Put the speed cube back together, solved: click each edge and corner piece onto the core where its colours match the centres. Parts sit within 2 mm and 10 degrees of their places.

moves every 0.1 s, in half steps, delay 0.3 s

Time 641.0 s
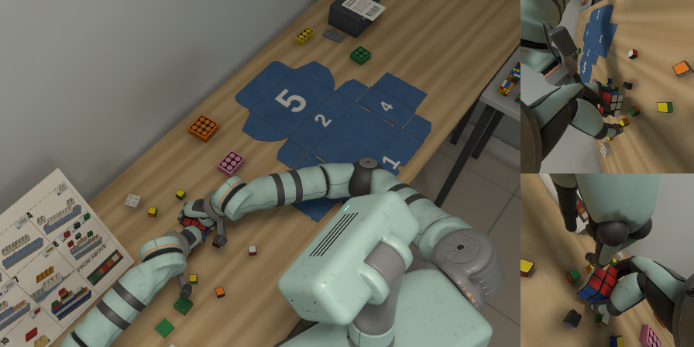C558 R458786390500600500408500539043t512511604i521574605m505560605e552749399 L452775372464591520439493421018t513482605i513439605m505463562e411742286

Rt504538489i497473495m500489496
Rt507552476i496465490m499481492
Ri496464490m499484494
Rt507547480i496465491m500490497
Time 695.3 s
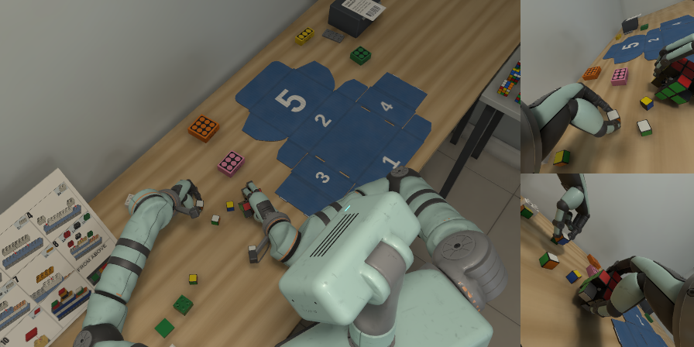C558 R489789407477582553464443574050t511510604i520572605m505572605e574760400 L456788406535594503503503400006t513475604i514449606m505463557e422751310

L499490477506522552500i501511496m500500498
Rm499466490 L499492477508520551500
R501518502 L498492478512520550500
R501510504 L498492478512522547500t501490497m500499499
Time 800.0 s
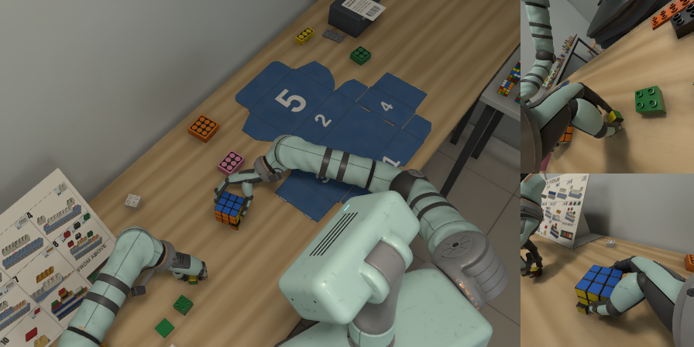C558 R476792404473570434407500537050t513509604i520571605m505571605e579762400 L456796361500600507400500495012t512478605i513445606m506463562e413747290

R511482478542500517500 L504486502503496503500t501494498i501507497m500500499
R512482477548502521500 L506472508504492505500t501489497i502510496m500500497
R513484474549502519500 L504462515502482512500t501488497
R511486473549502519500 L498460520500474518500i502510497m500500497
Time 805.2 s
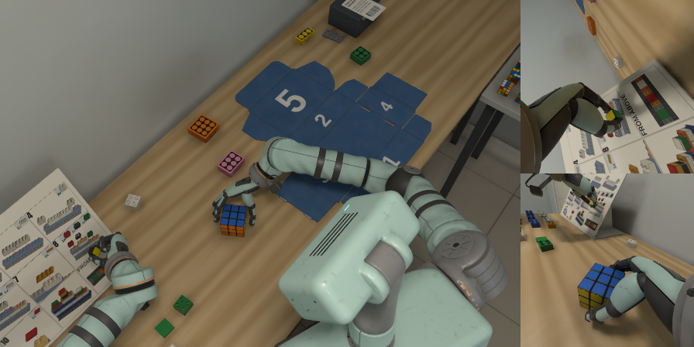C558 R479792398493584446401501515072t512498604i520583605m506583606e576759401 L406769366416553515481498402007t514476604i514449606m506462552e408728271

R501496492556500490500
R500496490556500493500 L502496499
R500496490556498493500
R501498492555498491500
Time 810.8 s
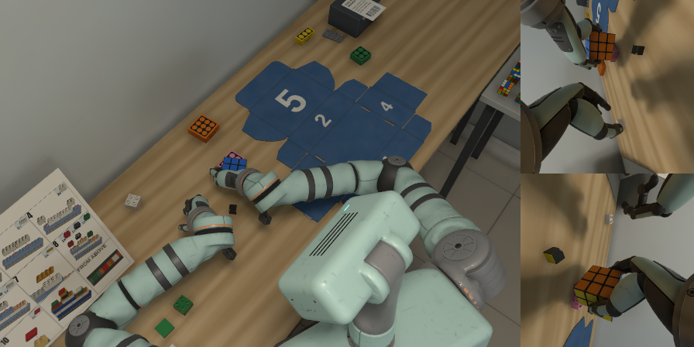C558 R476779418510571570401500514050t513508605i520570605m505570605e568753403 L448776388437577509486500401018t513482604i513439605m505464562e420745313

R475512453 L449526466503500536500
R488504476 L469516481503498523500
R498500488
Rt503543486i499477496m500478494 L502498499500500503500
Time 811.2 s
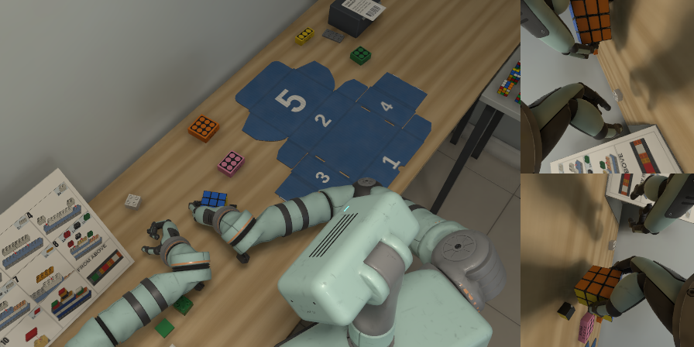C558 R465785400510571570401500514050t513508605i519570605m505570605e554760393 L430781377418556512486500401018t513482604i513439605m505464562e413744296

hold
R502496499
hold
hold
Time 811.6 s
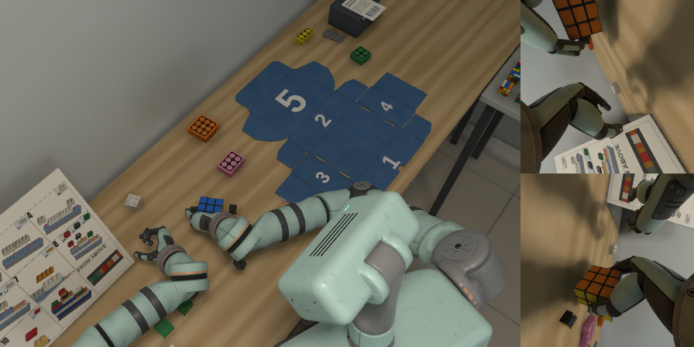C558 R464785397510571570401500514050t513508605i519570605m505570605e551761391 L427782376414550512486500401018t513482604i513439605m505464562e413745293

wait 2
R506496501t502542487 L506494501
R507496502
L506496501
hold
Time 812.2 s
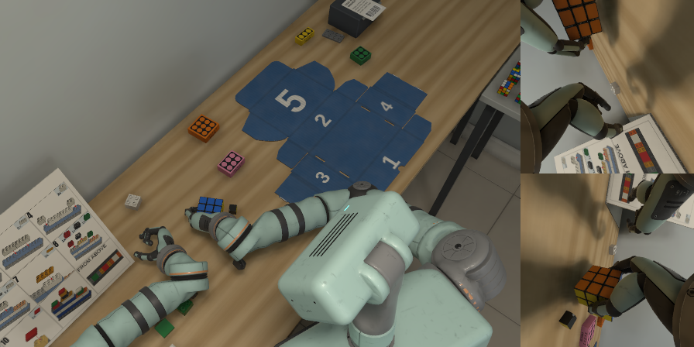C558 R464785397510571570401500514050t513508605i519570605m505570605e551760391 L427782376414550512486500401018t513482604i513439605m505464562e413745293

hold
R508506501498498501500
R515516503496496501500
R522522511
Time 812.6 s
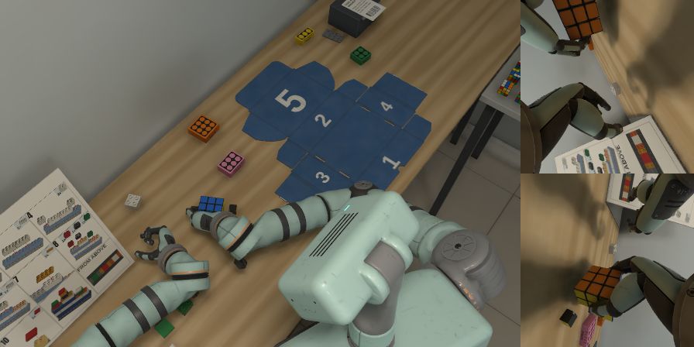C558 R465785398510571570401500514050t512508604i519570605m505570605e552761391 L427782376414550512486500401018t513482604i513439605m505464562e413745294

R527522517
R527514517498500501500
R523506515
R517500512495500504500
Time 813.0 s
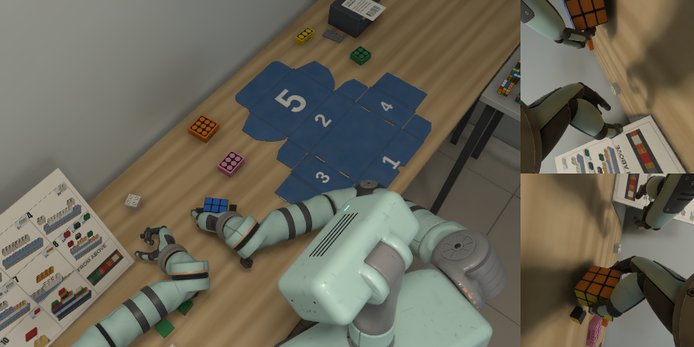C558 R468790400508572569401500512050t512508604i519570605m505570605e555762393 L427782376414550512486500401018t513482604i513439605m505464562e413745294

R513494507492500509500
R515486509484500521500e538496518
R519482513475500533500e556496521
R523482515469500541500e569504516
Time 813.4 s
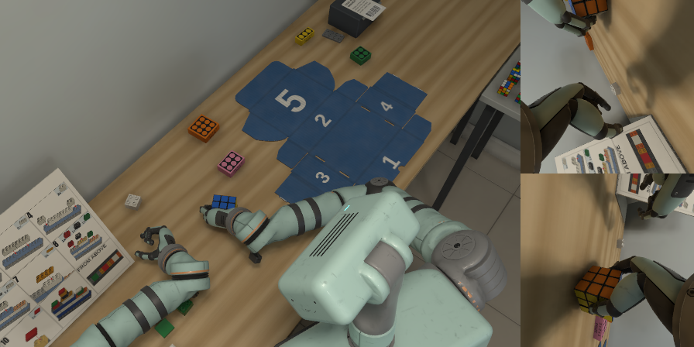C558 R472792403506574566401498512050t512508604i519570605m505570605e561762395 L427782376414550512486500401018t513482604i513439605m505464562e413745294

R524480517467502545500e575510506
R524484517467504545500e573516497
R524486517467506545500e569520490
R525490518469508544500
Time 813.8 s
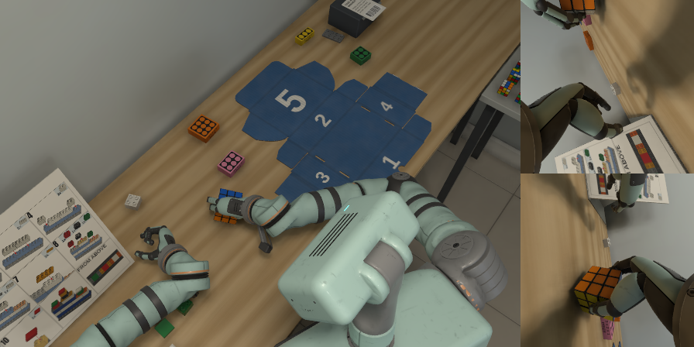C558 R475789405485585550404475515050t512508604i519570605m505570605e573763399 L427782376414550512486500401018t513482604i513439605m505464562e413745294

R524496517470508540500
R519504510479508528500
R514512504486506514500
R510518500492504506500t505541487
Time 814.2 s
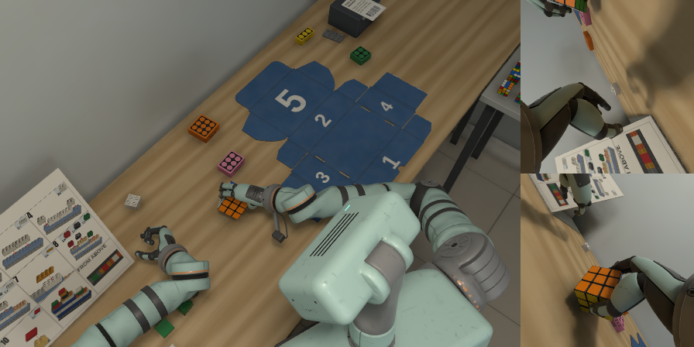C558 R479787408458586530418450529050t511508604i520570605m505571605e588767396 L427782376414550512486500401018t513482604i513439605m505464562e413745294

R507526499
R506528501497502497500t506545483i498473494m499474492
R504528499t506547481i498470494m499471492
R503528500
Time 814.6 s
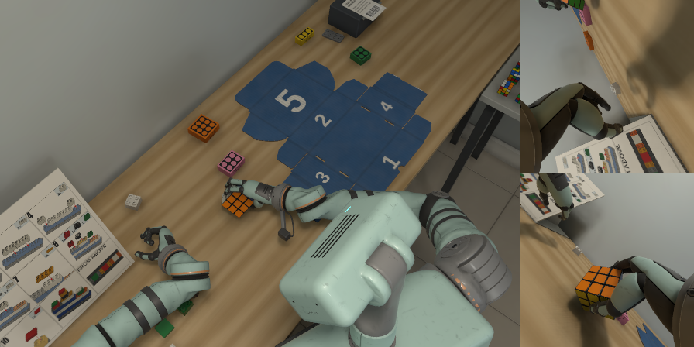C558 R481787409449583524426444536050t511510604i520572605m506573605e594772392 L427782376414550512486500401018t513482604i513439605m505464562e413745294

Rt507545481m499468492
R500522503498502494500
R498516504t507545480m498468491
R497506503499500493500
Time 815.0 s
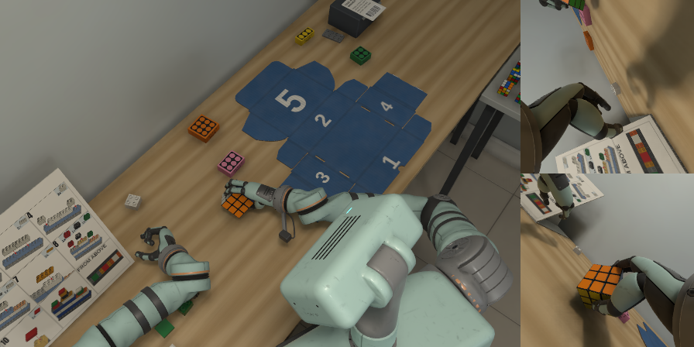C558 R481788409448582524426443537050t510513604i520575605m506576605e595773391 L427782376414550512486500401018t513482604i513439605m505464562e413745294

R493496501502498490500
R486482496512496480500
R482470491523494468500
R482460494526494466500t506546481i498472494m500473492
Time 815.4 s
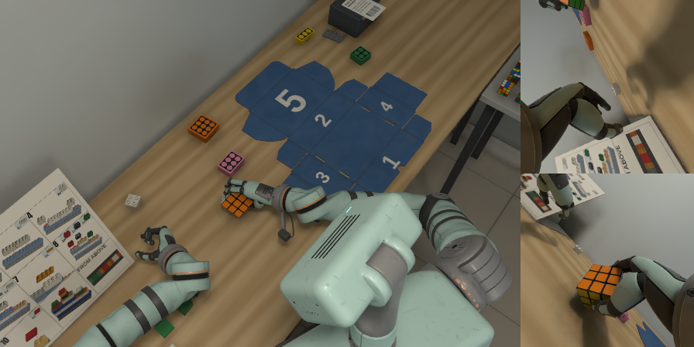C558 R481787409451584524425445537050t511512604i520574605m505575605e594772392 L427782376414550512486500401018t513482604i513439605m505464562e413745294

R485458507526496469500t505543484i498474495m500475493
R492470525516498479500t505541486i498476496m499476494e468452531
R496482537507498489500t504540487i498477496m499477494
R501490527t504538488i498478497m499478495
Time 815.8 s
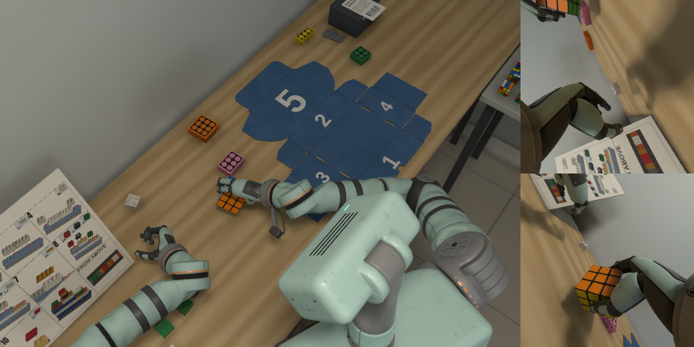C558 R478782409468588536413458526050t511510604i520572605m506573605e586765398 L427782376414550512486500401018t513482604i513439605m505464562e413745294

hold
Rt504537489i499479497m499479495
hold
Rt504541487i499478497m499478495
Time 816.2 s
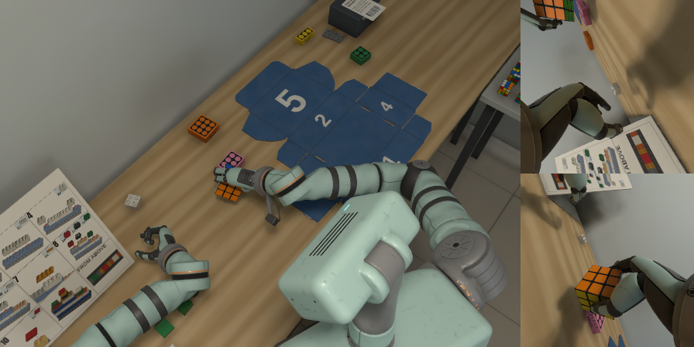C558 R477779416475588541410464523050t511510604i520572605m506572605e582757403 L427782376414550512486500401018t513482604i513439605m505464562e413745294

Rt504542485m499477494
R502498499t504543485i498477496
R499500498
hold
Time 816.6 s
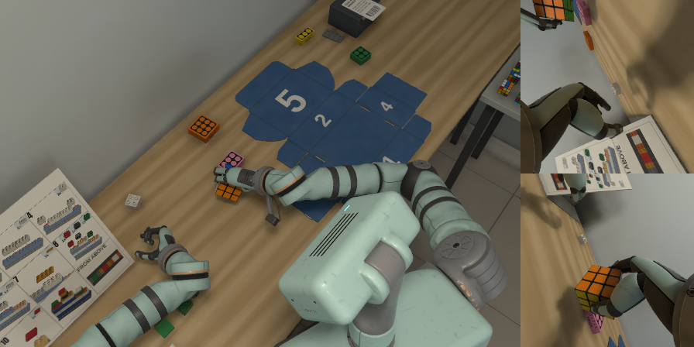C558 R477779415475588541410463523050t511509604i521572605m506572605e582757403 L427782376414550512486500401018t513482604i513439605m505464562e413745294

Rt506541486
hold
R503496497
R503498495498500494500 L502490499
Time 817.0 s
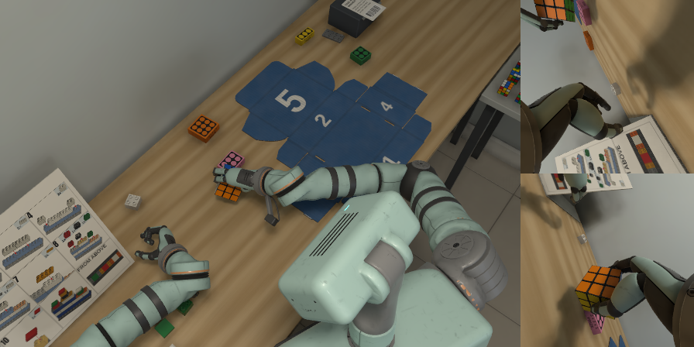C558 R476779415475588541410463523050t510510604i521571605m506573605e582757403 L427782376414550512486500401018t513482604i513439605m505464562e413745294

R505500491495498484500 L502476499
R506506482493496472500 L502466499e495480504
R509514470496496460500 L500464497e495480504
R512520461508498460500 L502472496e497488503
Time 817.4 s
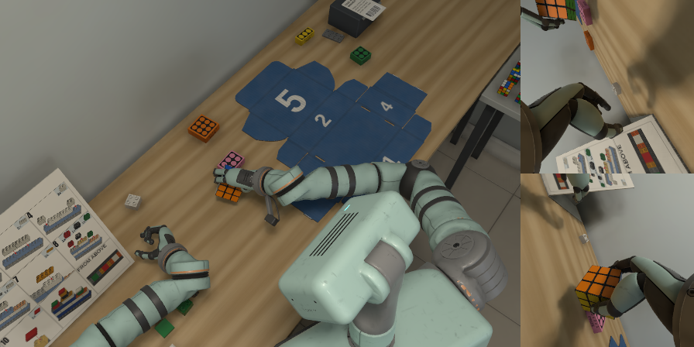C558 R477779415478589540408467523050t510510604i521571605m506572605e581757403 L427781376414550512486500401018t513482604i513439605m505464562e413745294

R516522459526498469500 Le498496504
R515522462539500481500t502522496i499489499m499488498
R513524466544500490500t499500500i500499500m500499500
R511524473536500497500t500499500i500501500m500501500
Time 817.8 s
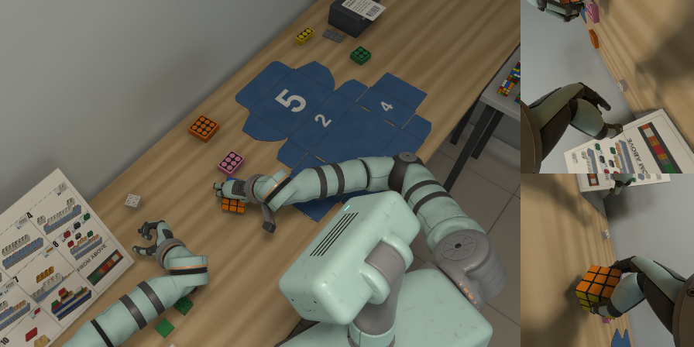C558 R480784408502590543402492520050t510510604i521571605m506572605e574752405 L427775376414550512486500401018t513482604i513439605m505464562e412741294

R509526482520500496500t500499500i500502500m500502500
R505524491507500496500t501500500i500503500m500502500
R502514496503500497500t500499500i500503500m500503500
R502504499t501491499i500508500m500508500
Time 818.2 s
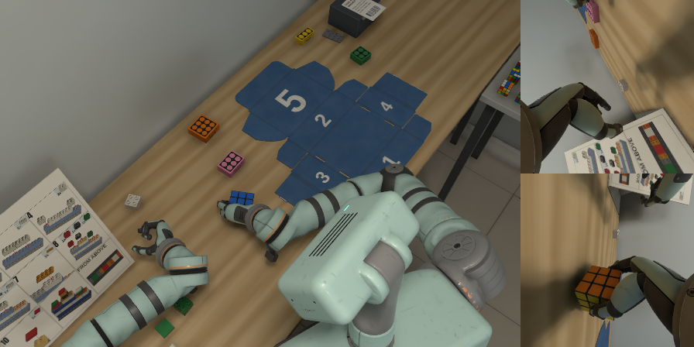C558 R482789403507575566402493518055t510506604i521573605m506574605e570758401 L427775376414550512486500401018t513482604i513439605m505464562e412741294

R502500499t502488500i499512500m499513500
R503492497i499509500
R502482493t502495501m499505500
R500462490t501500500i499499500m500499500e494486505
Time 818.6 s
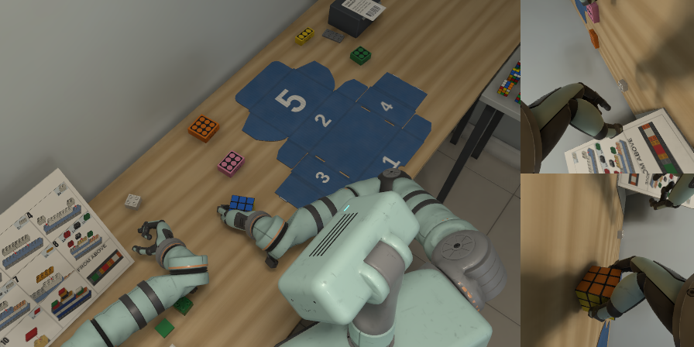C558 R483792402509573568402495518065t510502604i521579605m506579605e569760399 L427775376414550512486500401018t513482604i513439605m505464562e412741294

R500440484i500498500m500497500e487482506
R499420477i500498500m500496500e480482504 L502496499
R498402476e468482502
R498404476500500500500e466482499
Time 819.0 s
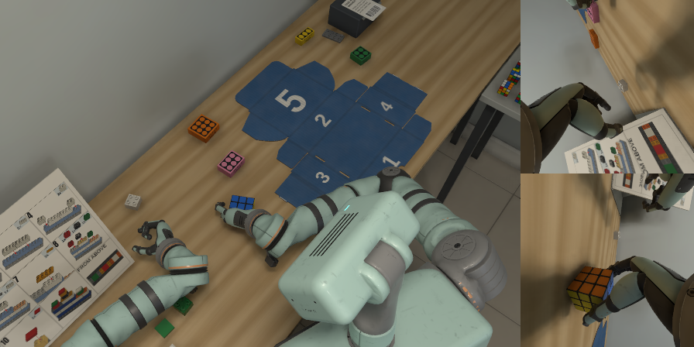C558 R482786401508573568402494518080t512494604i520585605m506586605e568759400 L427775376414550512486500401018t513482604i513439605m505464562e412741294

R499422480
R500448487
R502476493
hold
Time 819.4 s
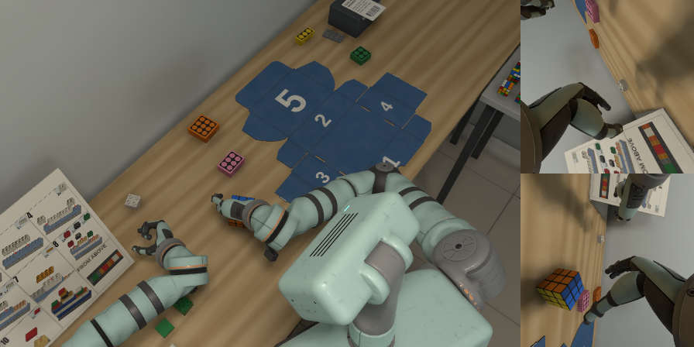C558 R482767395508573568402494518076t513495604i520583605m506583605e562755400 L427775376414550512486500401018t513482604i513439605m505464562e412741294

hold
hold
hold
hold
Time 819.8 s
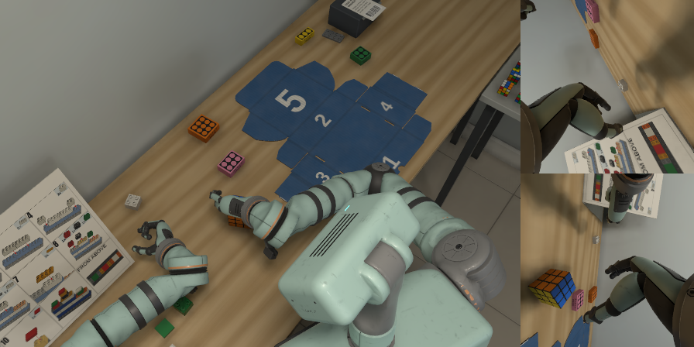C558 R482763394508573568402495518075t513496604i520583605m506583605e559754399 L427775376414550512486500401018t513482604i513439605m505464562e412741294

hold
hold
hold
hold
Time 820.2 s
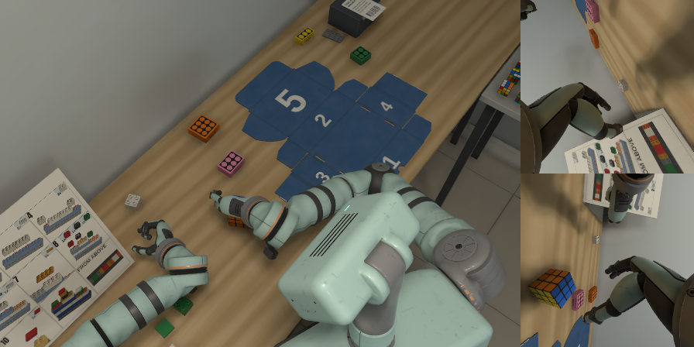C558 R482763394508573568402495518075t513495604i520583605m506583605e559754399 L427775376414550512486500401018t513482604i513439605m505464562e412741294

hold
hold
hold
hold
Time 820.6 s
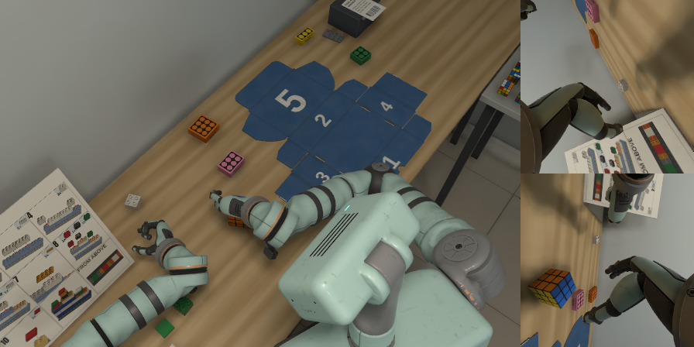C558 R482763394508573568402495518076t513495604i520583605m506583605e559754399 L427775376414550512486500401018t513482604i513439605m505464562e412741294

done
